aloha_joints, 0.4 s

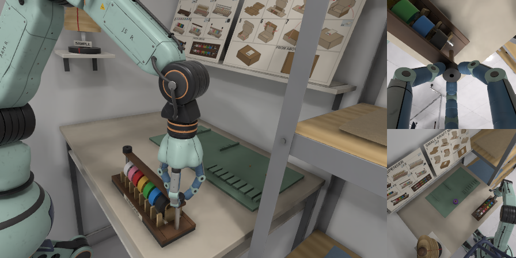R joints 57 16 104 11 54 14, 249 -385 116, 0 -1 -100, 22 -98 1, 22, tips 0 -19 146, 17 10 146, -17 10 146. Torso joints 163. Base. Camera -11 -727 450, 60 71 -37, 78 -62 8
[0.992, 0.276, 1.815, 0.198, 0.941, 0.252, 0.16, 0.000, -0.019, 0.146, 0.017, 0.010, 0.146, -0.017, 0.010, 0.146, 0.163, 0.000, 0.000, 0.000]

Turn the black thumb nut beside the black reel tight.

[0.991, 0.276, 1.814, 0.197, 0.940, 1.192, 0.05, 0.000, -0.014, 0.144, 0.007, 0.007, 0.142, -0.009, 0.003, 0.142, 0.163, 0.000, 0.000, 0.000]
